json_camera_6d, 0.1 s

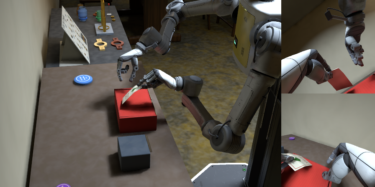R -68 -69 1667, -9 99 9, -97 -6 -25, 17, tips 15 27 134, 16 74 136, 7 47 80, -11 44 71. L 1 -35 1571, -89 44 10, 42 74 52, 0, tips 18 -44 134, 21 -55 135, 7 -48 68, -11 -46 60. Base. Camera 948, 1 -86 -51
{"right": {"position": [-0.068, -0.069, 1.667], "rotation": [0.243, 0.107, -0.964, -0.966, -0.063, -0.251], "gripper": 0.017, "thumb": [0.015, 0.027, 0.134], "index": [0.016, 0.074, 0.136], "middle": [0.007, 0.047, 0.080], "ring": [-0.011, 0.044, 0.071]}, "left": {"position": [0.001, -0.035, 1.571], "rotation": [-0.152, -0.508, 0.848, 0.423, 0.742, 0.520], "gripper": 0.000, "thumb": [0.018, -0.044, 0.134], "index": [0.021, -0.055, 0.135], "middle": [0.007, -0.048, 0.068], "ring": [-0.011, -0.046, 0.060]}, "base": [0.000, 0.000, 0.000]}

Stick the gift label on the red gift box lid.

{"right": {"position": [-0.068, -0.069, 1.667], "rotation": [0.244, 0.108, -0.964, -0.966, -0.063, -0.251], "gripper": 0.017, "thumb": [0.014, 0.027, 0.134], "index": [0.016, 0.074, 0.136], "middle": [0.007, 0.047, 0.080], "ring": [-0.011, 0.044, 0.071]}, "left": {"position": [-0.003, -0.041, 1.583], "rotation": [-0.147, -0.509, 0.848, 0.426, 0.741, 0.519], "gripper": 0.000, "thumb": [0.017, -0.055, 0.130], "index": [0.020, -0.043, 0.130], "middle": [0.007, -0.048, 0.068], "ring": [-0.011, -0.046, 0.060]}, "base": [0.000, 0.000, 0.000]}
